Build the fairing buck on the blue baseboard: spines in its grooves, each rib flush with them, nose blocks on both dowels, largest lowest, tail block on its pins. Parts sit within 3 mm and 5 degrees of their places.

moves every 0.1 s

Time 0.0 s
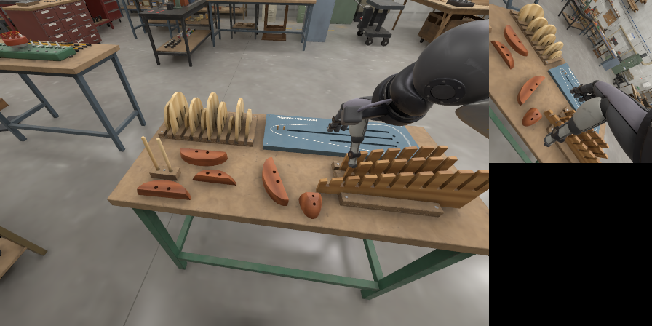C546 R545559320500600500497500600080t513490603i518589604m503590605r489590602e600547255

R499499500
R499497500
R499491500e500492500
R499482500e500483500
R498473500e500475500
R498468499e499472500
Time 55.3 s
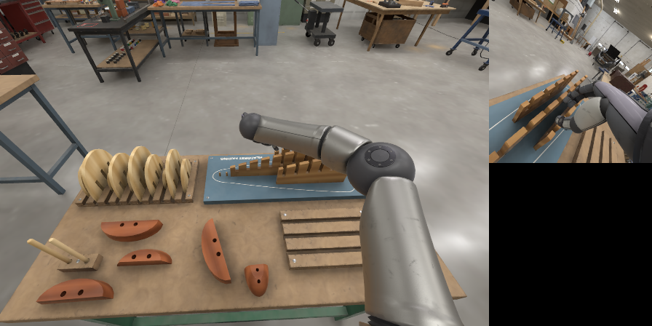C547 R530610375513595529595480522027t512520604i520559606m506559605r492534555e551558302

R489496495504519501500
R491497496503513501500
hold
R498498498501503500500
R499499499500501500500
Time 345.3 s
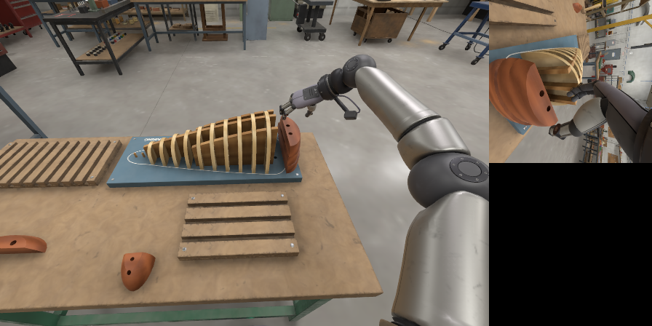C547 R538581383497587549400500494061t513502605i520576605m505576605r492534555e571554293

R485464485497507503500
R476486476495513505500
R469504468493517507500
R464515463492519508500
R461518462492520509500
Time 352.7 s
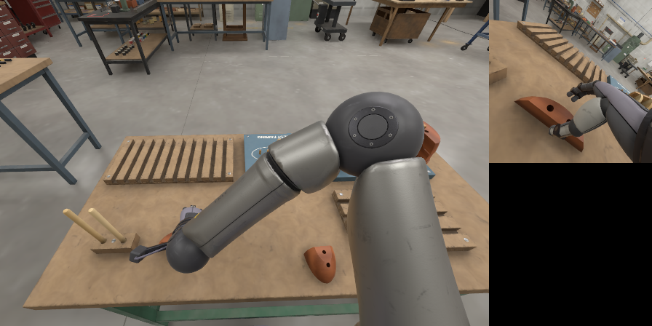C546 R461620304474596504497495600061t513502605i520576605m505576605r492534555e531532291

R500521499
R499512499
hold
hold
R500500500t500503500i499496500m500496500
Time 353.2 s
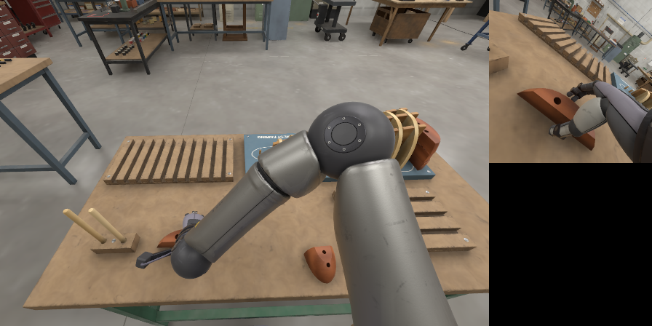C546 R461626304474596504497495600061t513502605i520576605m505576605r492534555e528536293

Rt500504500m500495500
Rt500504500i500496500m500495500
Rt500504500i500496500m500495500
Rt500504500i500495500m500495500
Rt500504500i500495500m500495500
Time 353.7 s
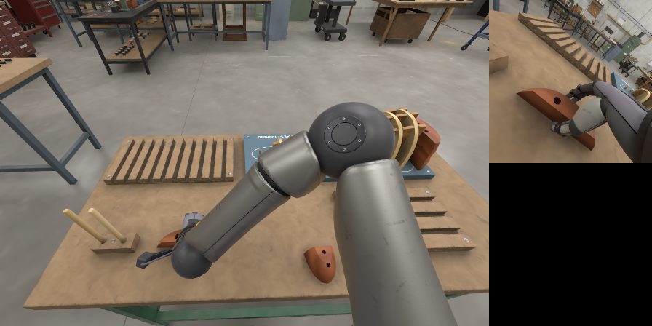C546 R461626304474596504497495600047t513508605i520569605m505568605r492534555e528536293

Rt500504500i500495500m500495500
Rt500504500i500495500m500495500
Rt500504500i500495500m500495500
Rt500504500i500495500m500498500
Rt500499500i500494500m501500500
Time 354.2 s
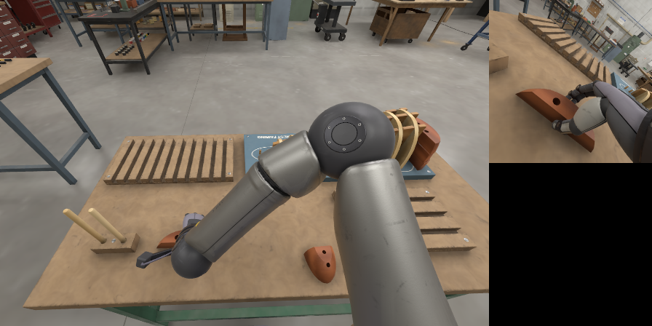C546 R461626304474596504497495600039t513511605i520562606m505563606r492534555e528536293

Rt500502500i500499500m500498500
Rt500510499i499496499m500495499r500500499
Rt501518497i499494498m500492497r500500497
Rt501519496i499492498m500492497
Rt501519496i499491498m500490497
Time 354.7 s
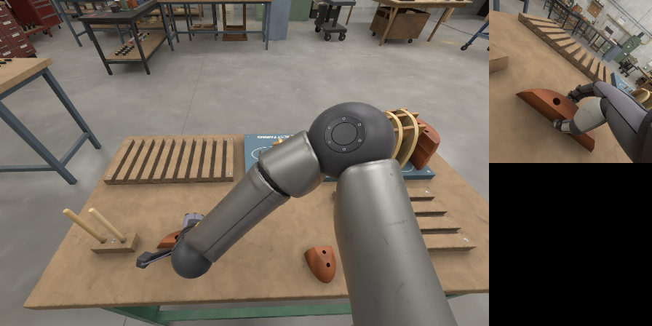C546 R461626304474596504497495600036t513513604i520561605m505562605r492534553e528536293

Rr500500498
Rt501518497r500500498
Rr500500498
hold
Rr500500498
R500494500
R500485500
R508478506500504500500r500501498
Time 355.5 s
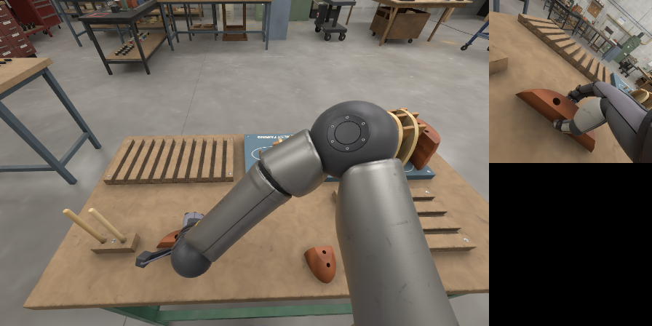C547 R461624304474596504497495600036t513512604i520561605m505562605r492534549e529534292

R521476515500509500500
R535476525500515500500
R543477531500518500500
R547476534500520500500r500501499
R548476535500521500500e539492488
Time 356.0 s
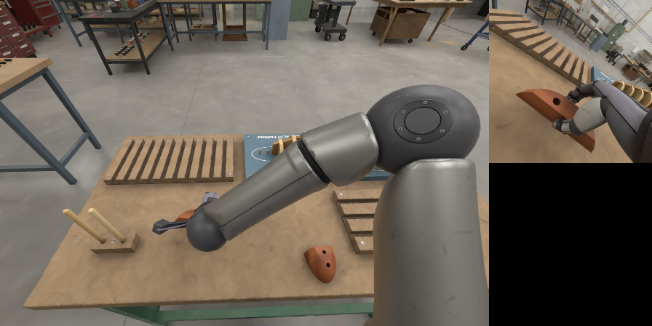C546 R475614315475596509517495598036t513512604i520561605m505562605r492535547e542528288

R548476535500521500500e537494488
R548476535500521499500e534495488
R548476536500521499500e530496487
R548475536501521499500e527497487
R548475536501521500500
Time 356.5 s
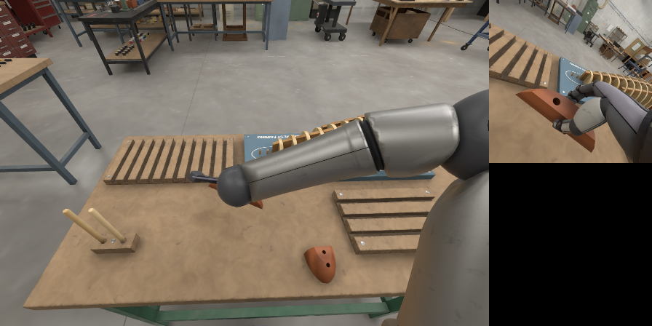C546 R496604331480596516547495588036t513512604i520561605m505562605r492536547e557526283

R547475535501521500500
R547476535500520500500
R547476535500520499500
R547476536500521499500e512503497
R547476535500521500500
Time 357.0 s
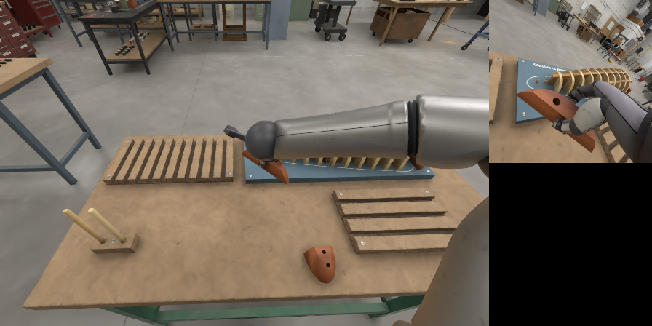C546 R517593347486596522571495570036t513512604i520561605m505562605r492536547e564526279

R547476535500521500500
R547476535501521500500
R547475536501521499500
R547475536501521499500e495507510
R547475536500520499500
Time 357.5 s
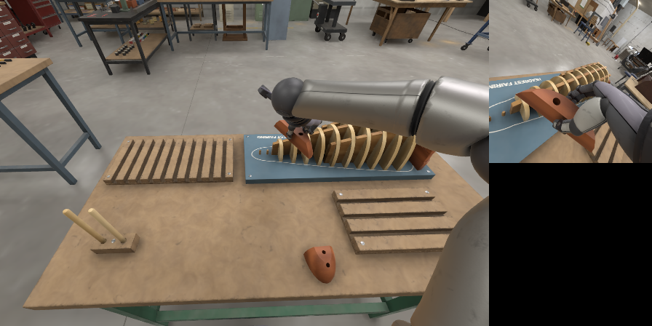C546 R538583362493596526589495545036t513512604i520561605m505562605r492536547e565528281

R547475535500520499500
R547476535501521500500
R546475536501521500500
R544476534501520500500
R539479530501517499500
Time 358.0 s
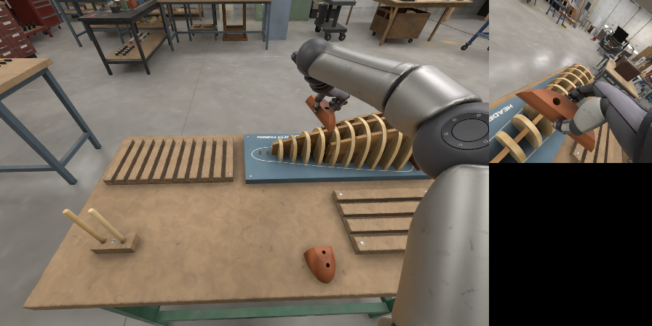C547 R559574378501597526599495516036t513512604i520561605m505562605r492536547e557534290

R528484521501512499500
R514490510501507499500
R505494503
hold
hold
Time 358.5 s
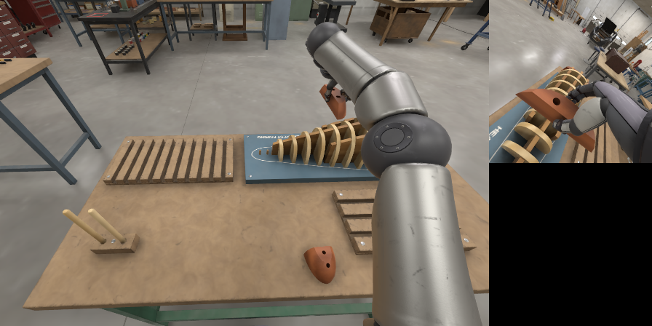C547 R566570384504596526600494504036t513512604i520561605m505562605r492536547e549541296

hold
hold
hold
R498497497
hold
hold
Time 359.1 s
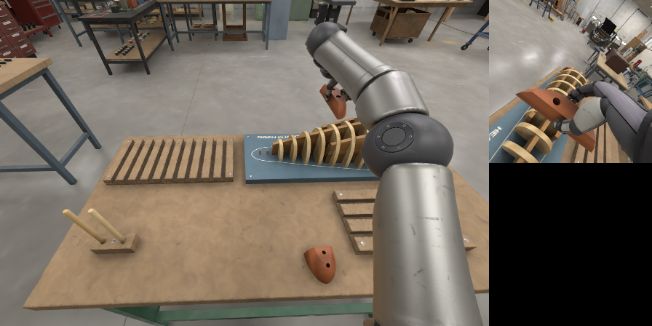C547 R566570384505596526600494504036t513512604i520561605m505562605r492536547e549541296

hold
hold
B500499500
B500494500
B500485500
B500474500
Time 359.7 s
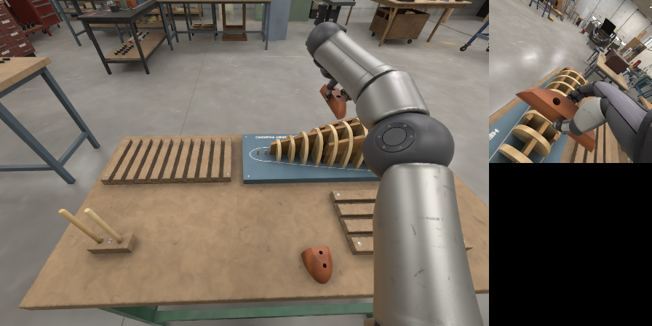C547 R567569383505596526600494504036t513512604i520561605m505562605r492536547e549541296

B500463499
B500453499
B500446499
B499440500
B499435500
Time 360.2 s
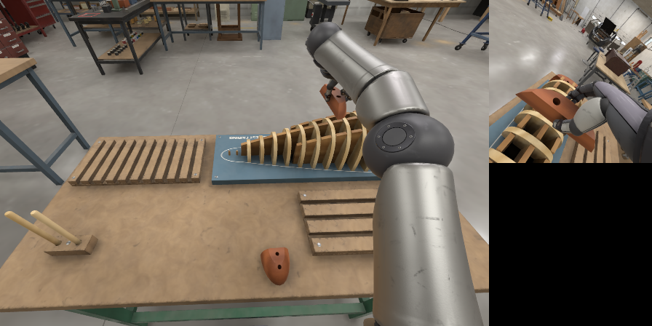C547 R566570383505596526600494504036t513512604i520561605m505562605r492536547e546541295

B500432499
B500432499
B500433499
B499436499
B499440499
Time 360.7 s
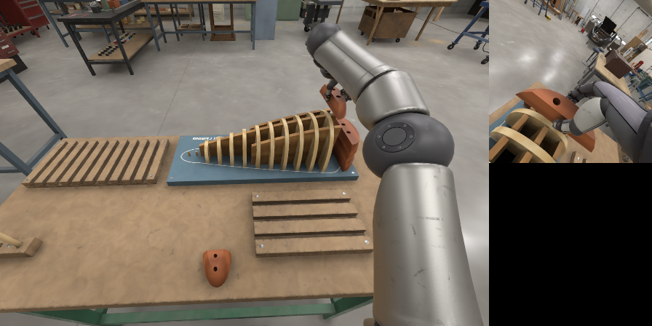C547 R566570383504596526600494504036t513512604i520561605m505562605r492536547e546541295

B500447499
B500455500
B500464500
B500474500
B500485500
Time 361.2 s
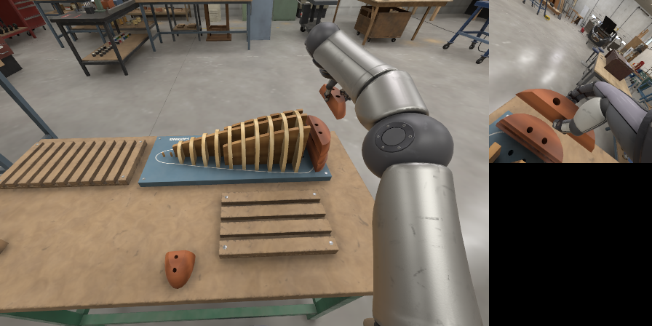C547 R566570384504596526600494504036t513512604i520561605m505562605r492536547e547541296

hold
hold
hold
hold
hold
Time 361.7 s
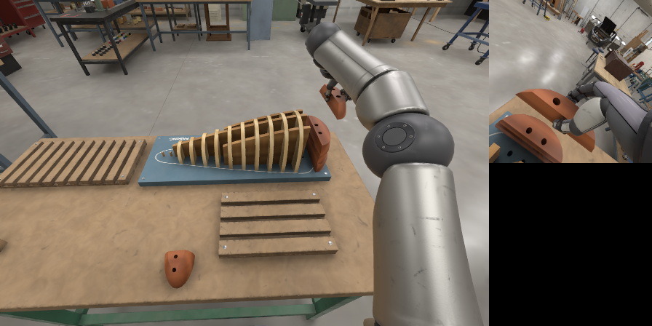C547 R566570384505596526600494504036t513512604i520561605m505562605r492536547e549541296

hold
hold
hold
R496510499
R493523499
